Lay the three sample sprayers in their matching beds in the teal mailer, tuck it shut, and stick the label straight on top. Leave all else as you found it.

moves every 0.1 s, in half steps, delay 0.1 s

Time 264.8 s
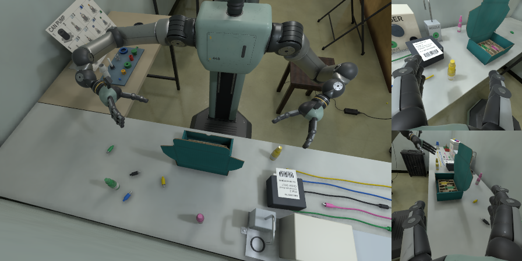C559 R431656367583530452457478412126t500425645i523574647m500574647r477574647e392647477 L591672350432541440433497574126t500576645i523426647m500426647r477426647e657689448

hold
hold
hold
hold
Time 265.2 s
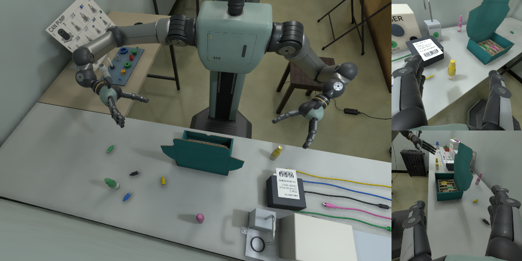C559 R431656367583530452457478412126t500425645i523574647m500574647r477574647e392646477 L590672350432541440433497574126t500576645i523426647m500426647r477426647e657689447

hold
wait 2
Li500496498r500496498
Li500487494r500487494
Li500481490r500481490
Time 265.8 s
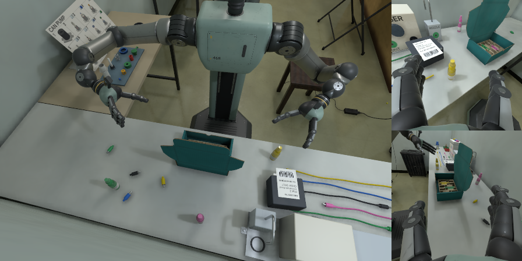C559 R431656367583530452457478412126t500425645i523574647m500574647r477574647e392646477 L590672350432541440433497574126t500576645i523424646m500426647r477424646e657689447

Li500477485r500477485
Li500482487r500482487
Li500489492r500489492
hold
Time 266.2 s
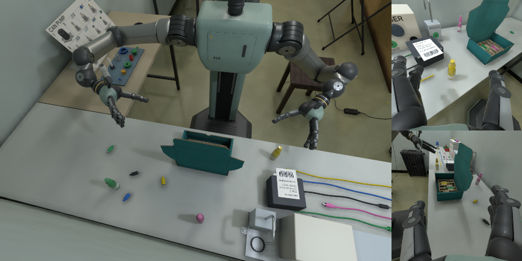C559 R431656367582530452457478412126t500425645i523574647m500574647r477574647e392646477 L590672350432541440433497574126t500576645i523402633m500426647r477402633e657689447

hold
hold
Ri500504498r500504498
Ri500513494r500513494 Li500499499r500499499
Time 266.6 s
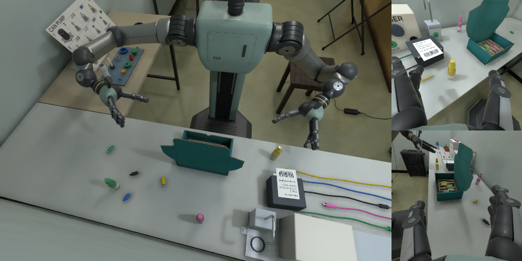C559 R431656367582530452457478412126t500425645i523574646m500574647r477574646e392646477 L590672350432541440433497574126t500576645i523398630m500426647r477398630e657689447

Ri500518490r500518490
Ri500524485r500524485
Ri500516489r500516489
Ri500512491r500512491 Li500498498r500498498
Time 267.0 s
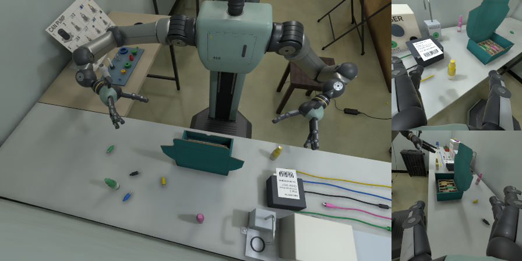C559 R431656367582530452457478412126t500424645i523598633m500574647r477598633e392646477 L590672350432541440433497574126t500576645i523399631m500426647r477399631e657689447

Ri500505496r500505496
hold
Lt500499500m500502500
L501496490491504497500t500495500i500498498m500505500r500498498e508490500
L498490476482512493500t500492500m500508500e514486489
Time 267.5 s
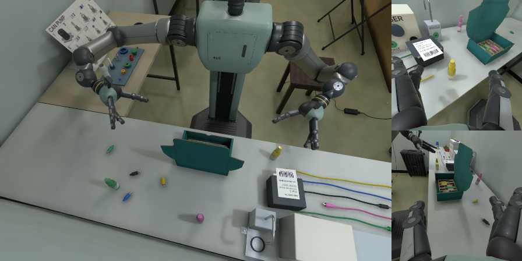C559 R431656367582530452457478412126t500424645i523603629m500574647r477603629e392646477 L590672350432541440433497574126t500575645i523399631m500427647r477399631e658688447

L497484452469522486500t500490500m500510500
L493476429453530482500t500490500i500498498m500510500r500498498
L490474415445536479500t500491500m500510500
L486472414442538477500t500493500m500511500
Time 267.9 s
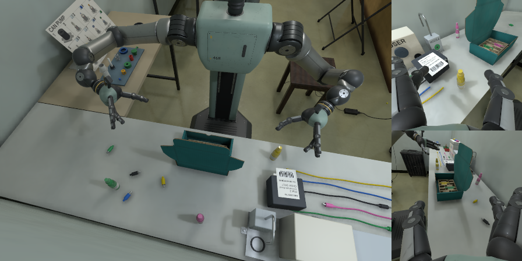C559 R431656367582530452457478412126t500424645i523603629m500574647r477603629e392646477 L589668337425533443449526582107t500564646i523400631m500439647r477400631e662684435

L476476418442536474500t500494500m500511500
L464482426442536474500t500494499m500511500
L451488430443536472500t500493499m500511500
L441494437446532472500t500492499m500511500
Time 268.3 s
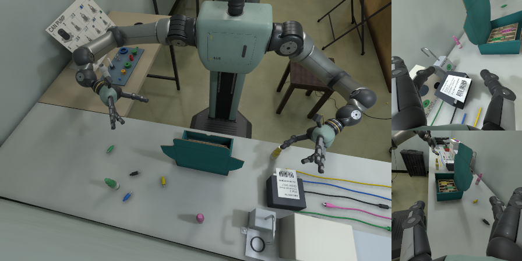C559 R431656367582530452457478412126t500424645i523603629m500574647r477603629e392646477 L584664321417526451477563574089t500557646i523400632m500451647r477400632e665676421

L431502444446530472500t500492500m500511500
L420508450446532470500t500491500m500505500
L415514456449530470500t500491500m500504500
L412520459449528470500t500491500
